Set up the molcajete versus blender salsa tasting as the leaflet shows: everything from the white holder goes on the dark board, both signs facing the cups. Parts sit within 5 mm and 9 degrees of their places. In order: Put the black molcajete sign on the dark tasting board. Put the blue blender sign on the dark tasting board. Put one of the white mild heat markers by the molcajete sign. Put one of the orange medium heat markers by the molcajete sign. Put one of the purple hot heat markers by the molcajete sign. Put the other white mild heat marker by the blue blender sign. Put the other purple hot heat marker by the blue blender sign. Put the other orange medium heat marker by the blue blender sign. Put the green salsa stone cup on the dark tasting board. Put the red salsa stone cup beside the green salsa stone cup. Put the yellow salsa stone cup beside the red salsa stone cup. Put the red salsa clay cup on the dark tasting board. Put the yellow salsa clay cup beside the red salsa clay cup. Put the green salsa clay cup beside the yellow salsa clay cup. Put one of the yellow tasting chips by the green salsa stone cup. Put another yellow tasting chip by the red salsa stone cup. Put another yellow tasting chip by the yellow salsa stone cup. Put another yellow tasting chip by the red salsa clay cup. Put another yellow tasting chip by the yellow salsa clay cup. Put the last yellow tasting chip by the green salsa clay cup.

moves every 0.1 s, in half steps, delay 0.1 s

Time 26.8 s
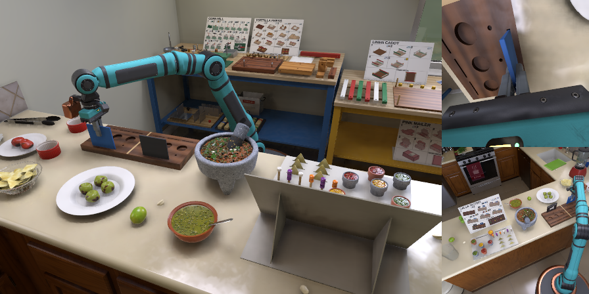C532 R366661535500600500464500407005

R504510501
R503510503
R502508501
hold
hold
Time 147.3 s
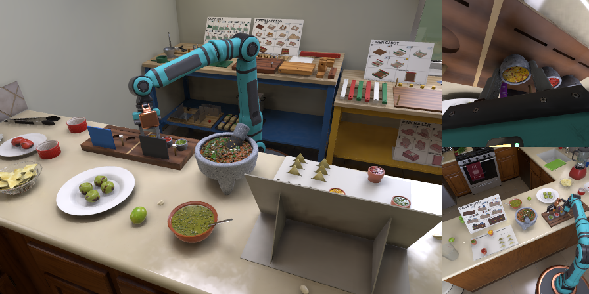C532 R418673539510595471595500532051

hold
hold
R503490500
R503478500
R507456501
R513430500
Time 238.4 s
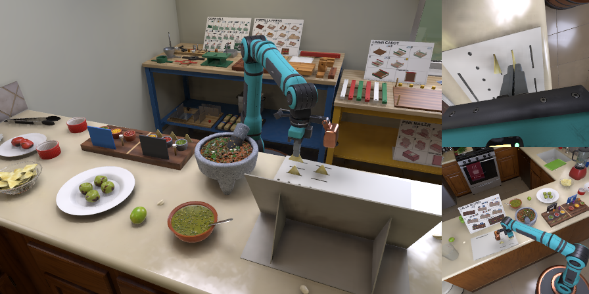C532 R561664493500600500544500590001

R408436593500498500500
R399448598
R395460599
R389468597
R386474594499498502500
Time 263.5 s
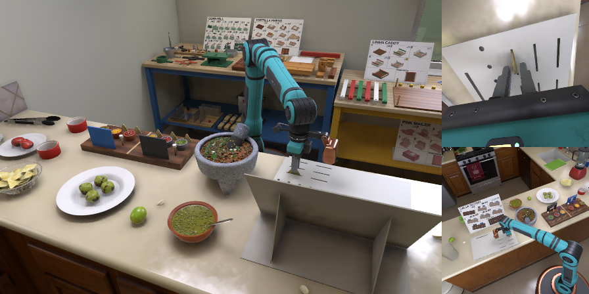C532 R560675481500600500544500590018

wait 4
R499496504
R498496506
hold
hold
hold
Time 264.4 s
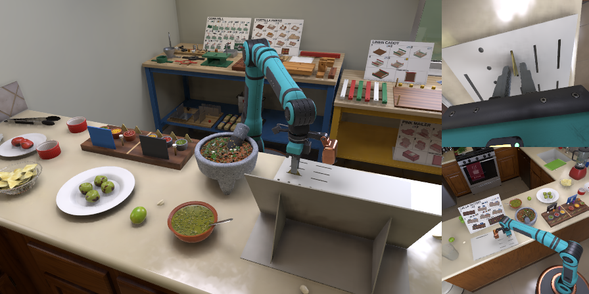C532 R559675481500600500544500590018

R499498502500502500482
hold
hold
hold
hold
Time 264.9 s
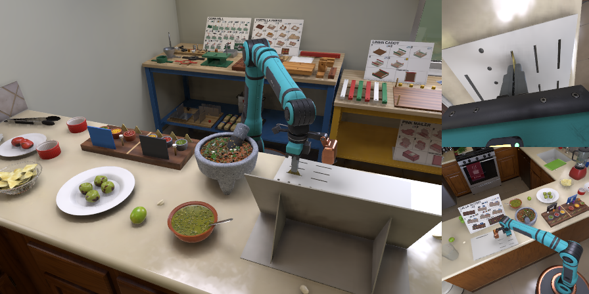C532 R559675481500600500545500590001

hold
R500496503
R500488503
R500474503
R495450509
R490426518
R474412540500498500500
R455412569
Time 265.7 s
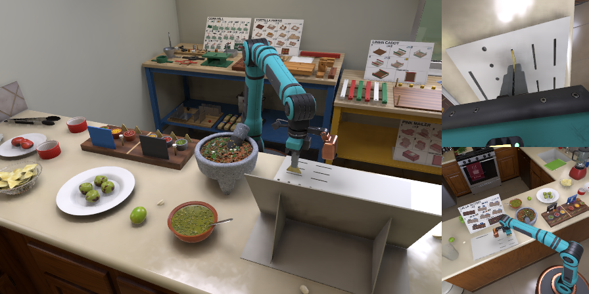C532 R559669482500600500545500590001

R435424592
R425438607
R415454612
R411466614500498500500
R407474613
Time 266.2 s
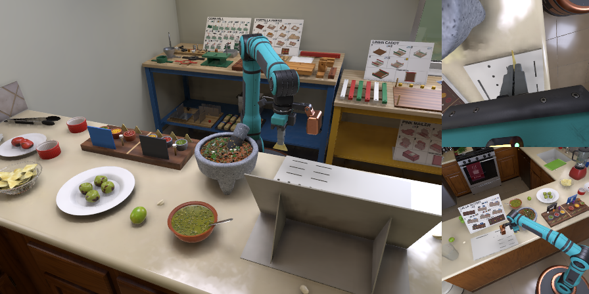C532 R546655499500600500544500590001

R404482613
R401488610
R398492608502498501500
R395494605
R390496601
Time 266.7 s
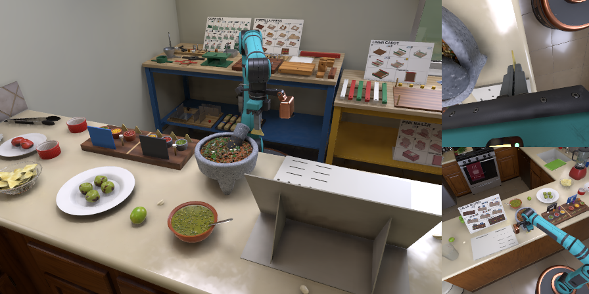C532 R527651521501600499543500590001

R387496599
R384496596502498501500
R383496592
R379496586
R378494582500498503500
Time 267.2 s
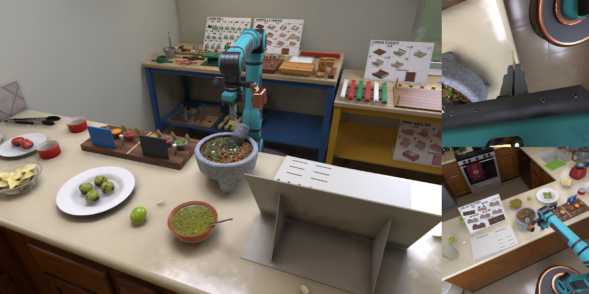C532 R504651541501600500541500591001

R373494578
R371494574500498503500
R368496572
R366496568
R365496564502498501500
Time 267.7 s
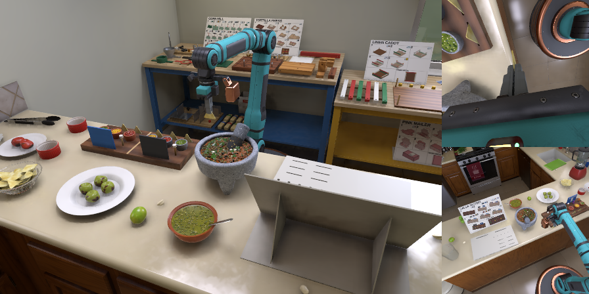C532 R478650556501600499540500592001

R363496557
R361496553
R358496547502498504500
R356496546
R354496539
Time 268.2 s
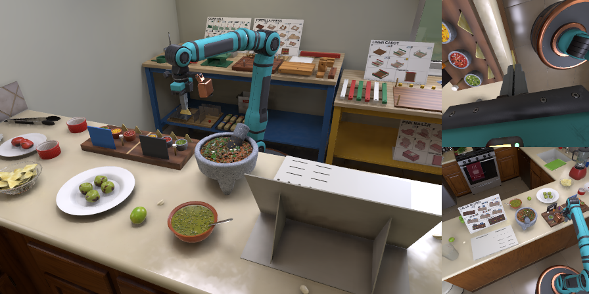C532 R450649568501600499539500592001

R354496536
R353496530502498501500
R352496526
R350496522
R351498518
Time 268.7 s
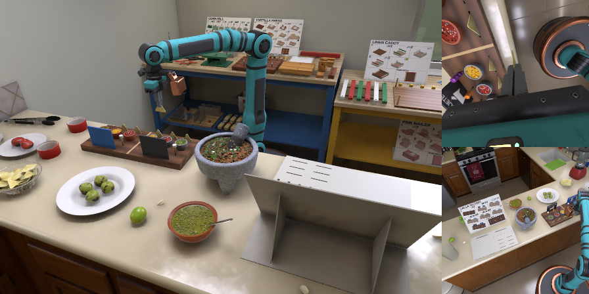C532 R421648575501600499538500593001

R351500515502498501500
R350502509
R351506505
R352512501
R359526499500498503500
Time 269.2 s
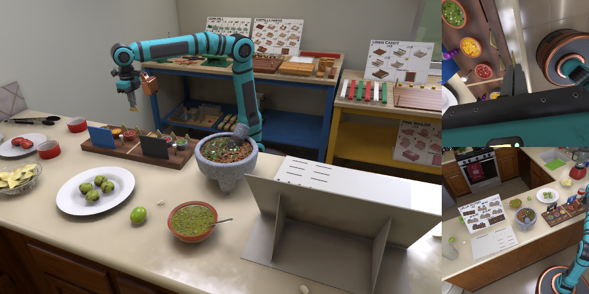C532 R391649577501600500537500593001

R366544497
R393562496
R424576496
R459574496
R483560499
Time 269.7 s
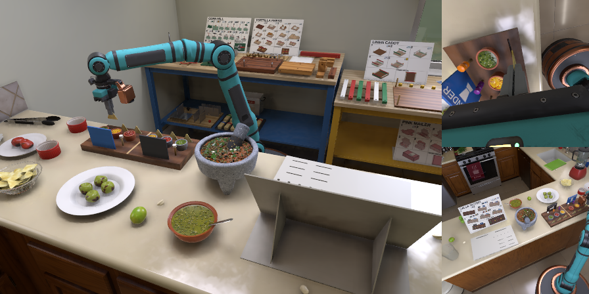C532 R365658577501600500536500593001

R496538499
hold
R503504500
hold
hold
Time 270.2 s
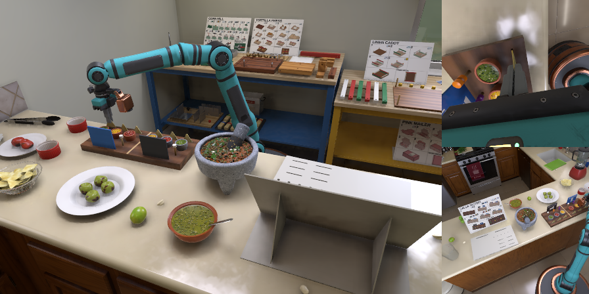C532 R363667576500600500536500593001

hold
hold
R504498498
R505498497
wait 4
R503498500
R502500501
R502504501
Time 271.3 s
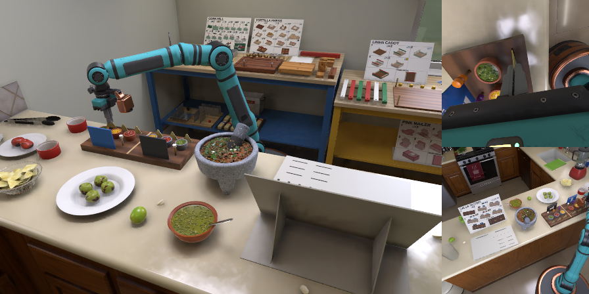C532 R363667576500600500536500593001

R502504501
R503506500
R504508501
R504510501
R503512500
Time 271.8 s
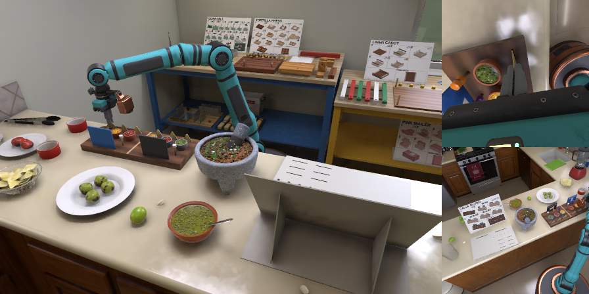C532 R363669576500600500536500593001

R503512500
R503512500
R503508500
hold
hold
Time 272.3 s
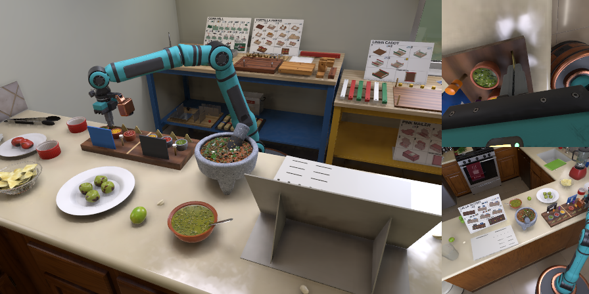C532 R363671576500600500536500593001

hold
R503498500500500500525
hold
R503496500
hold
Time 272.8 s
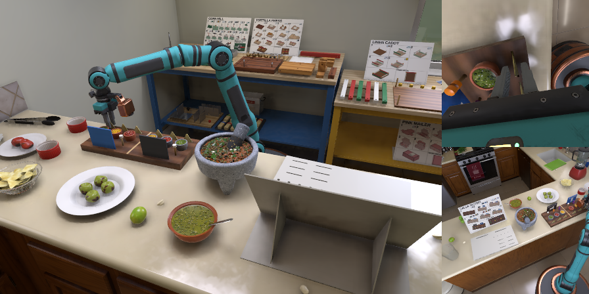C532 R363672576500600500536500593026

hold
R504488501
R504478501
R503454500
R502428501
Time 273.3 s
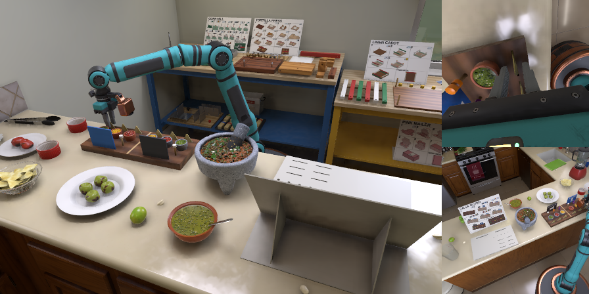C532 R363671576500600500536500593026

R507404511
R514388527
R523388551
R528398569
R530420573
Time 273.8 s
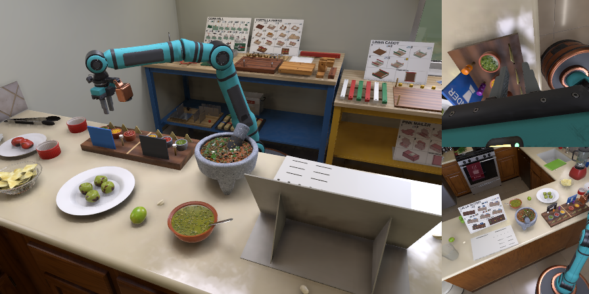C532 R364653579500600500536500593026

R529442564
R522464545
R513482524
hold
hold
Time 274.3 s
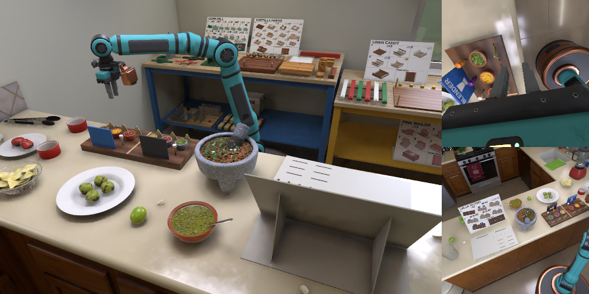C532 R369641591500600500536500593026

hold
hold
hold
hold
hold
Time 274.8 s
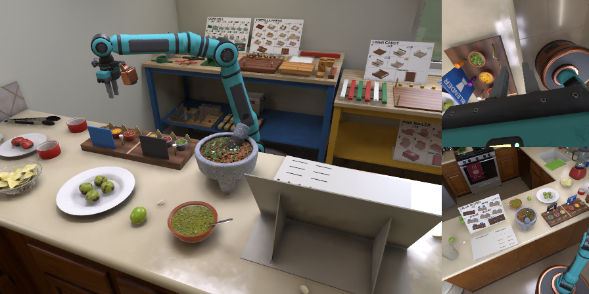C532 R369641591500600500536500593026

hold
hold
hold
hold
hold
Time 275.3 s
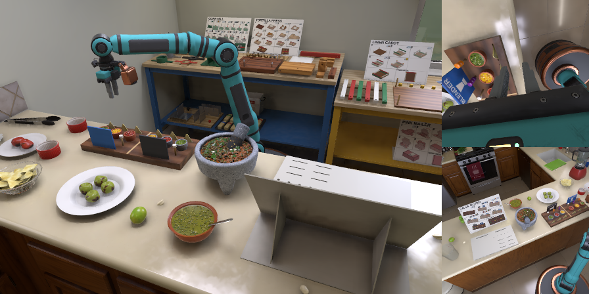C532 R369641591500600500536500593026

done
